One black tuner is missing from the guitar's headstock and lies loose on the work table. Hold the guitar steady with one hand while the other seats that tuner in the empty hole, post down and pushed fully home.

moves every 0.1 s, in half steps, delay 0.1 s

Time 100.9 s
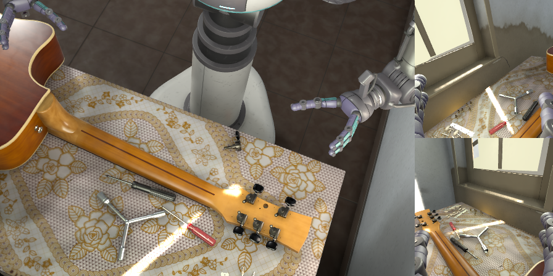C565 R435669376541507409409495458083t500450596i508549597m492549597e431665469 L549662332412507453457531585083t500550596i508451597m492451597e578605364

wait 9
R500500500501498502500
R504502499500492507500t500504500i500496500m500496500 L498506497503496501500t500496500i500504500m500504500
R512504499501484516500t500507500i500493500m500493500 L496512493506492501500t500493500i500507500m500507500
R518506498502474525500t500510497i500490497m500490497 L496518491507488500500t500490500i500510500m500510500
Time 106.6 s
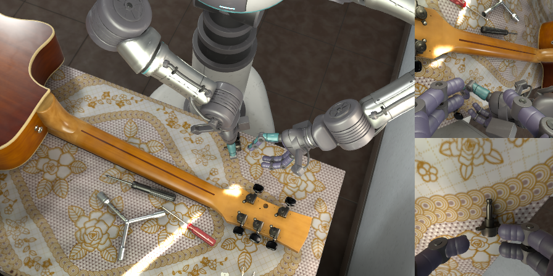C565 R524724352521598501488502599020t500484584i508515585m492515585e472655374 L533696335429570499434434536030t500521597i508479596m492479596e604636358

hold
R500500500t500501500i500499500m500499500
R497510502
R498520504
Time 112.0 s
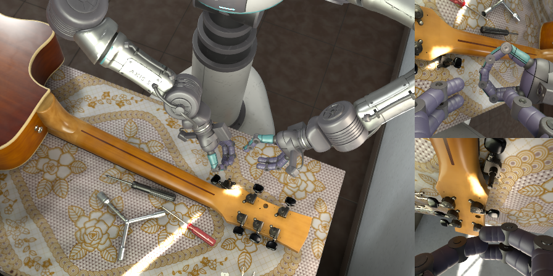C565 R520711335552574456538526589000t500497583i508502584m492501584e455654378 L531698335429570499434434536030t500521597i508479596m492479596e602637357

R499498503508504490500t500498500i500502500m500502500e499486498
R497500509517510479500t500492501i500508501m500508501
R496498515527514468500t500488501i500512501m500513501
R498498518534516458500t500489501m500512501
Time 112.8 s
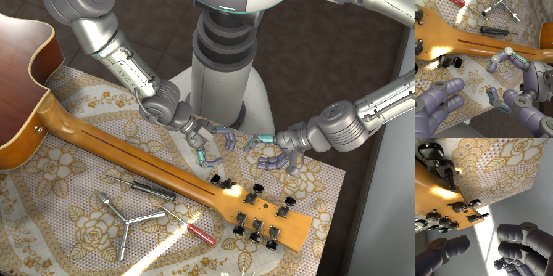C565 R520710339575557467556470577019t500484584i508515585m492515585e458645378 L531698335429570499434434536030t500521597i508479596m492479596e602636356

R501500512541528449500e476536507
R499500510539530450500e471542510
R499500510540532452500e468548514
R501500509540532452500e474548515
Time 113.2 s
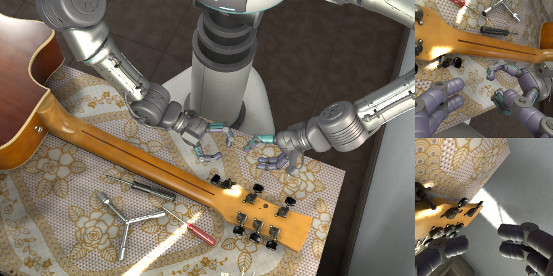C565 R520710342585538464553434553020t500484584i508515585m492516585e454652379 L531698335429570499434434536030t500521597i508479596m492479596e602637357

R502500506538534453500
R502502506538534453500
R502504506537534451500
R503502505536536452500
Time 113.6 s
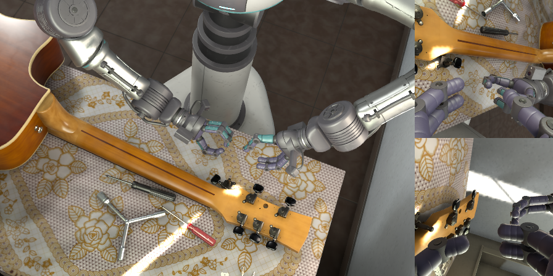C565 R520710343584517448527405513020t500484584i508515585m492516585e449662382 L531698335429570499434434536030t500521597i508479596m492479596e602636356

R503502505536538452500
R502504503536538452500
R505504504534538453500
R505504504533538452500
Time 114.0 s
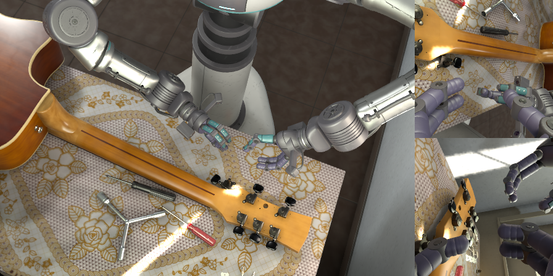C565 R520710343570505429490402484020t500484584i508515585m492516585e448673387 L531698335429570499434434536030t500521597i508479596m492479596e602636357

R506506501533538452500
R504506499531540453500e523552523
R504506499531540453500
R504508499533540452500
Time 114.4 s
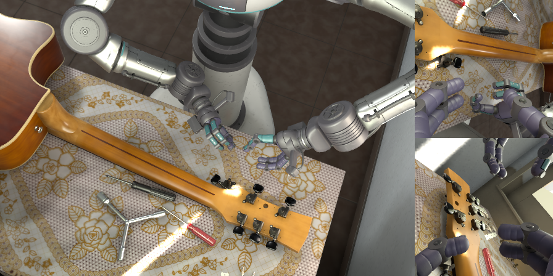C565 R521712343546503411449419471020t500484584i508515585m492516585e452684391 L531698335429570499434434536030t500521597i508479596m492479596e602636356

R506510498531540453500
R505512497528542452500
R506514494528540452500
R506518494528538452500
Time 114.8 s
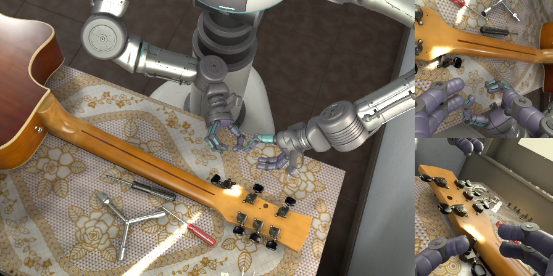C565 R522714342520512403416451477020t500484584i508515585m492516585e460693395 L531698335429570499434434536030t500521597i508479596m492479596e602636356

R504520495526534456500e540528521
R503522493522530461500e535524520
R500524493517524467500
R500524493514518471500
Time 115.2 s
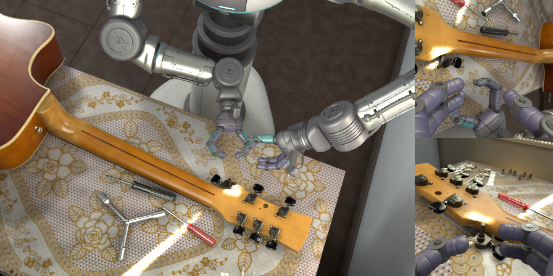C565 R522720341501527404402484494020t500484584i508515585m492516585e468699399 L531698335429570499434434536030t500521597i508479596m492479596e602636356

R500522493512514478500
R501520494508510483500
R501512497
R499504498501502497500
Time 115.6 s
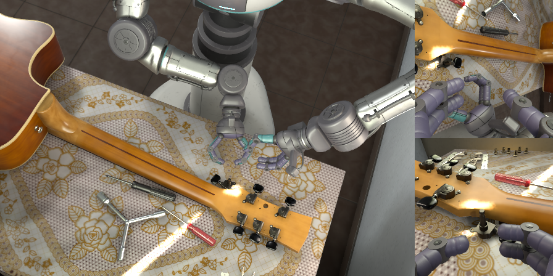C565 R522724340497534406400500503020t500484584i508515585m492516585e472701401 L531698335429570499434434536030t500521597i508479596m492479596e602636356

hold
hold
R499502491
R499506481
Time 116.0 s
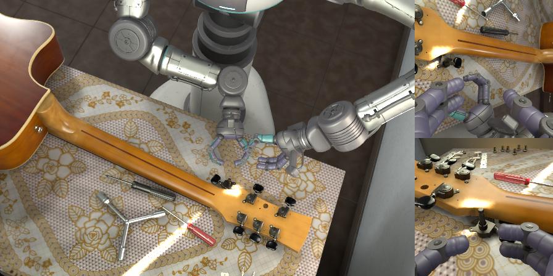C565 R522725339497534406400500504020t500484584i508515585m492516585e473701401 L531698335429570499434434536030t500521597i508479596m492479596e602636356

R501508476
R501508473
R499508474
R500506478
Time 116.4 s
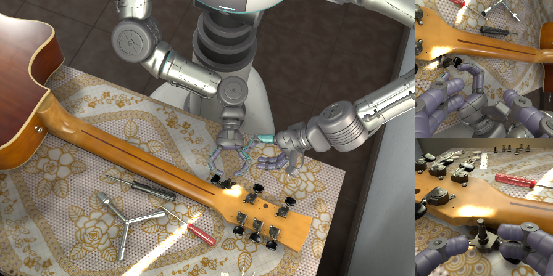C565 R522727334497534406400500504020t500484584i508515585m492516585e475700399 L531698335429570499434434536030t500521597i508479596m492479596e602636356

R501506483
R499504488
R500500493
hold
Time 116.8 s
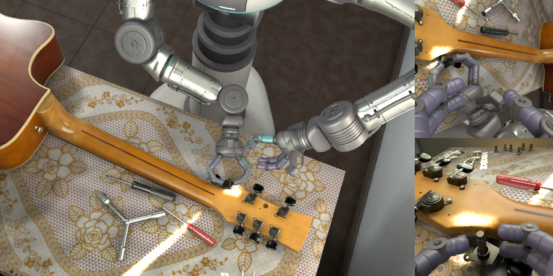C565 R522728330497534406400500504020t500484584i508515585m492516585e476699397 L531698335429570499434434536030t500521597i508479596m492479596e602636356

R500500500
hold
Rt500503500i500498500m500498500
Rt500506500i500495500m500495500
Rm500495500
Ri500495500m500495500
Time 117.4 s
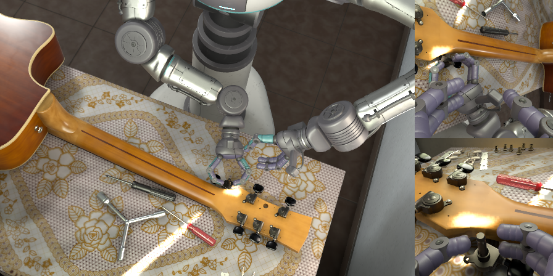C565 R522728330497534406400500504017t500486584i508514585m492514585e477699397 L531698335429570499434434536030t500521597i508479596m492479596e602636356

Rt500503500i500495500m500495500
Ri500495500m500495500
Rt500503500i500495500m500495500
Rt500503500i500495500m500494500
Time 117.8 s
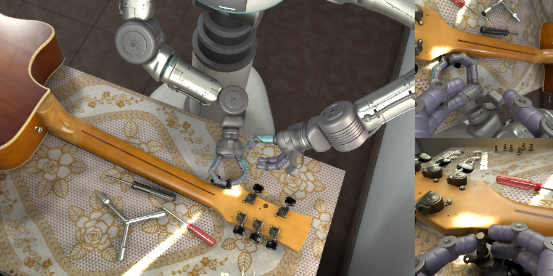C565 R522728330497534406400500504007t500491585i508508585m492508585e477699397 L531698335429570499434434536030t500521597i508479596m492479596e602636356

Rt500499499i500495499m500499499
Rt500501498i500499499m500498498
Rt500504496i500499498m500496496
Ri500499498
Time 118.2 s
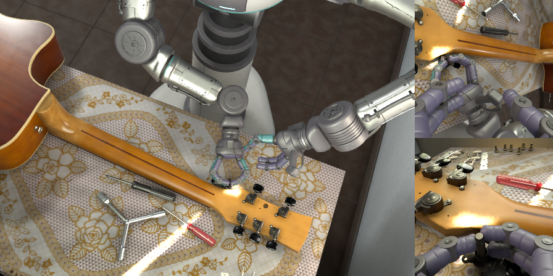C565 R522728330497534406400500504003t500491584i508503585m492507585e477699397 L531698335429570499434434536030t500521597i508479596m492479596e602636356

Rt500505498i500498499m500496498
Rm500497499
Rm500498500
Rt500502500i500498500m500498500
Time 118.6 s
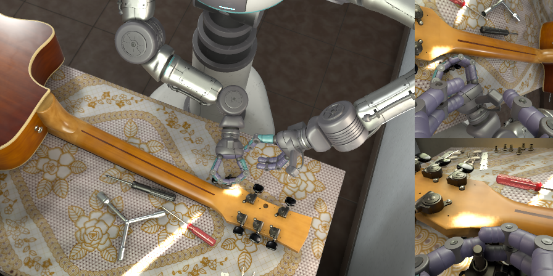C565 R522728330497534406400500504000t500495582i508502583m492503583e477699397 L531698335429570499434434536030t500521597i508479596m492479596e602636356

Rm500498500
R500496500 L500500500499500503500
R500482500t500499500i500502500m500501500 L506500501498502511500
R500468500503500501500t500493502i500508501m500507501 L513502501497502521500
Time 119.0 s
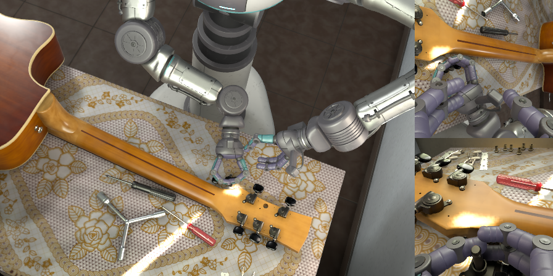C565 R522728330497534406400500503000t500496582i508502584m492502583e476699397 L531698335428570499435433537030t500521597i508479596m492479596e603637357

R500464500514502496500t500490502i500512501m500511501 L517504501494504531500
R499470503526506492500m500511501e498494494 L520504501493504536500
R501484504538508492500m500507501 L526504502492504539500
R502494506544508490500t500497500 L526504502492506542500
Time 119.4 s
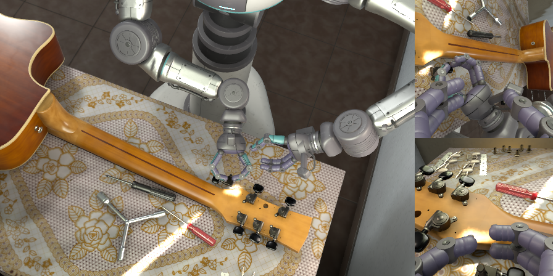C565 R522722330496540409400502505008t500490584i508509585m492509584e475697395 L534698335417556499449424540030t500521597i508479596m492479596e611650363

R503498508545510489500 L523506502492506542500
R501498509545510489500 L519504499492504539500
R503498508547510488500 L519502499493504533500
R502500506547510488500 L516502499493502529500
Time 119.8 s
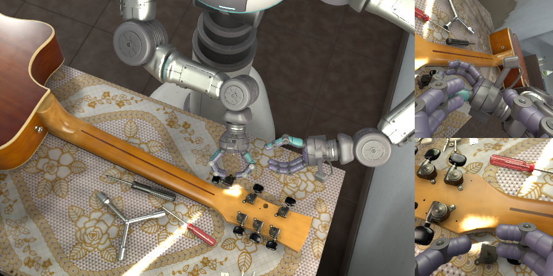C565 R522721332495571430401507515017t500486584i508514585m492513585e478694392 L540699335403525500478414546030t500521597i508479596m492479596e613655366

R500500507545510489500e526486488 L513502501495502525500
R500500507543510488500 L510502501496502519500
R502500506539508491500 L507502500497502517500
R501500504535506491500e511470476 L506502501498502511500
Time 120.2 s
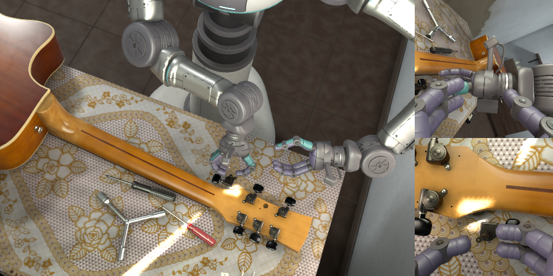C565 R522721334499591459404510525017t500485584i508514585m492513585e483691389 L543699335400506501496413550030t500521597i508479596m492479596e611658364

R501500504529506493500 L503502501499500506500
R499500503523506494500e502474482
R501500502518504495500
R501498502512502497500
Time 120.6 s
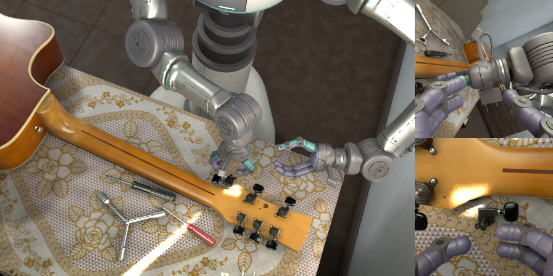C565 R523721335503598481406509532017t500485584i508514585m492513585e484685385 L544699335400500501501414551030t500521597i508479596m492479596e610659363

R501498502506502498500 L501498502
hold
R498500501
hold
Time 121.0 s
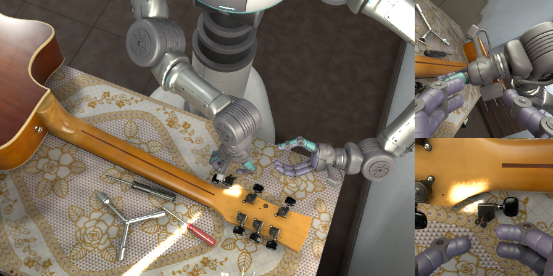C565 R523721335504599486406509534017t500485584i508514585m492513585e485683384 L544699335400500502501414551030t500521597i508479596m492479596e611659363

hold
R501510497
R501520497
R502526496
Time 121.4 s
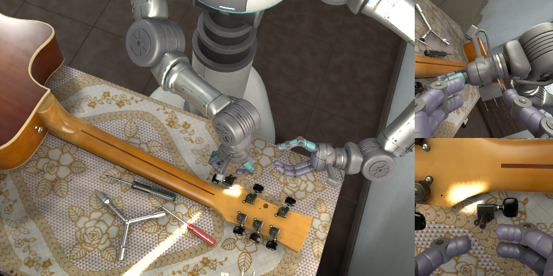C565 R523722335504599486406509534017t500485584i508514585m492513585e485683384 L544699335400500502501414551030t500521597i508479596m492479596e611659363

R502528496
R501524497
R501522497
R501518497
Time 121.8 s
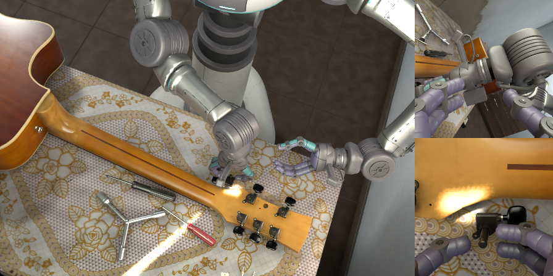C565 R523728334504599486406509534017t500485584i508514585m492513585e487684384 L544699335400500502501414551030t500521597i508479596m492479596e611659363

R501512497e501494494
hold
hold
hold
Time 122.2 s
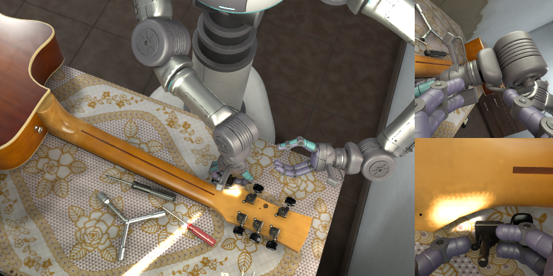C565 R523731334504599486406509534017t500485584i508514585m492513585e488683384 L544699335400500502501414551030t500521597i508479596m492479596e611659363

Rt500504500i500496500m500497500
Rt500506500i500495500m500495500
Ri500495500
Rt500504500i500495500m500495500
Rt500503500i500495500m500495500
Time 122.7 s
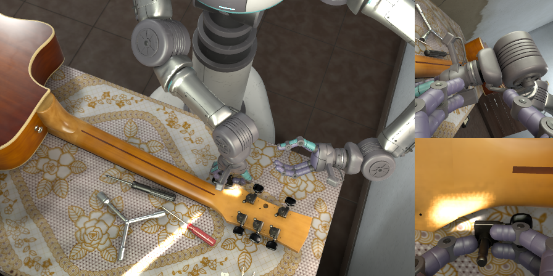C565 R523731334504599486406509534009t500490584i508510585m492510585e488683384 L544699335400500502501414551030t500521597i508479596m492479596e611659363

Rt500503500i500495500m500495500
Rt500498500i500495500m500495500
Rt500499500
Rt500502498i500498498m500499499
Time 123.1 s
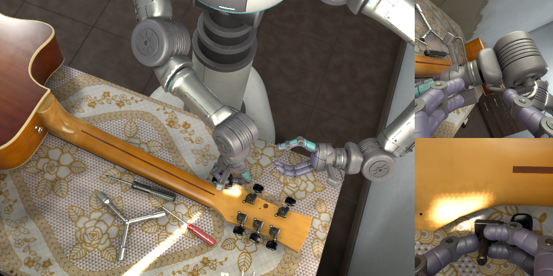C565 R523731334504599486406509534003t500491585i508505586m492505585e488683384 L544699335400500502501414551030t500521597i508479596m492479596e611659363

Rt500506496i500497497m500498497
hold
Rt500506497i500496498m500497498
Ri500496498
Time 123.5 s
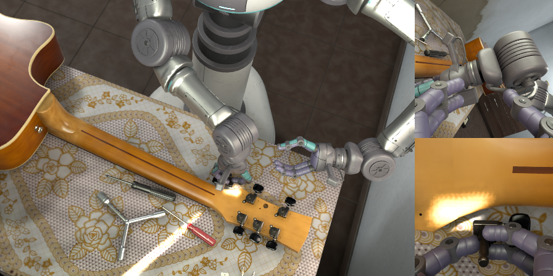C565 R523731334504599486406509534002t500492583i508505585m492504584e488683384 L544699335400500502501414551030t500521597i508479596m492479596e611659363

Rt500504498i500497498m500498499
hold
R498490501 L497500499
R498472501 L496500501
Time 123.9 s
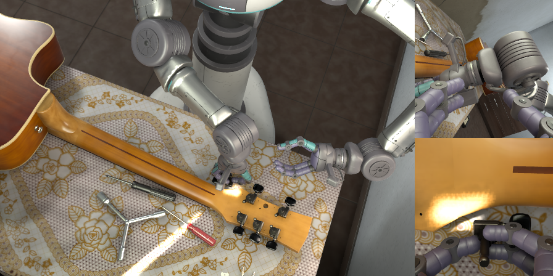C565 R523731334504599486406509534002t500492584i508505585m492505584e488683384 L544699335400500502501414551030t500521597i508479596m492479596e611659363

R500450500501502494500 L496500501
R500434500504504485500 L494500502
R498440501508508476500e466488489 L493500500
R497460499510512465500e463496496 L493498500
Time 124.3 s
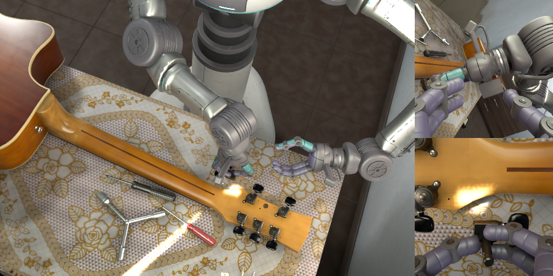C565 R523719334512599488408515536002t500492583i508505585m492505584e484682382 L542699335400500501501414550030t500521597i508479596m492479596e610659363

R497476499511514459500e461504502 L493498500
R497482502511514459500e464512507 L494500502
R497482502511514459500e468514509 L494500502
R498482501512514456500e468514509 L493500500
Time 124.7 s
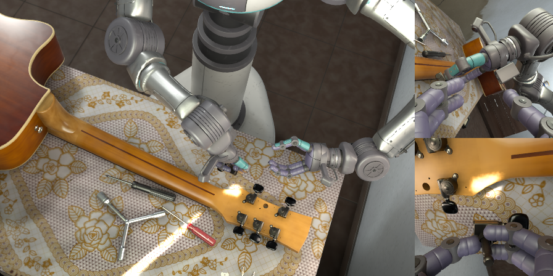C565 R523714334540592493420538547002t500492583i508505585m492505584e476682382 L541699335400500502501414551030t500521597i508479596m492479596e610659362

R498484501512514456500e472516512 L493500500
R497484502511514459500e473516513 L493498500
R497484502511512459500e473512513 L493498500
R498484501512512456500e474512515 L494500502
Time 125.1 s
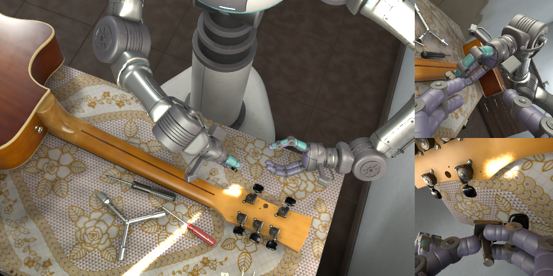C565 R523710335566575494442556558002t500492583i508506585m492505584e469685385 L539699335400500501501414551030t500521597i508479596m492479596e609659362

R498484501512514456500e478516517 L496500501
R498484501511514459500e478516517 L496500501
R498484501511514459500e481514518 L496498501
R499484503510514457500e487518521 L494498502
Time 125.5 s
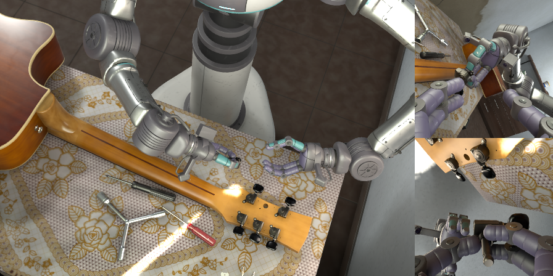C565 R523706335584553492465565567002t500492583i508506585m492505584e464688389 L538699335400500502501414551030t500521597i508479596m492479596e609659361

R499484503510514457500e490518521 L494500502
R498486501511514459500e496520519 L496500501
R499486503511512462500e498518518 L497500499
R499486503510510465500e498516516 L497500499
